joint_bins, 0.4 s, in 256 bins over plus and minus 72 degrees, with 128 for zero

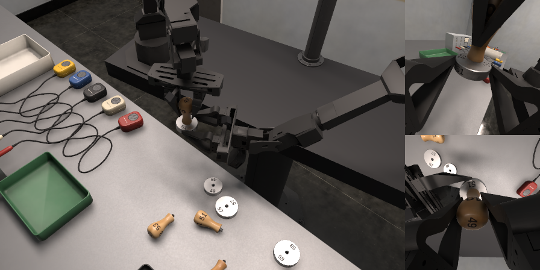R joints 49 23 66 -1 91 -149, 374 -117 218, 2 0 -100, 30 -95 1, 27. L joints 58 37 92 163 42 13, 372 -113 173, 35 -94 1, -94 -35 -1, 51. Camera 796 194 756, -54 -35 -76, -53 85 -1

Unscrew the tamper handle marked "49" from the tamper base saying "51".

128 128 128 128 128 101 66 128 128 128 128 128 128 156
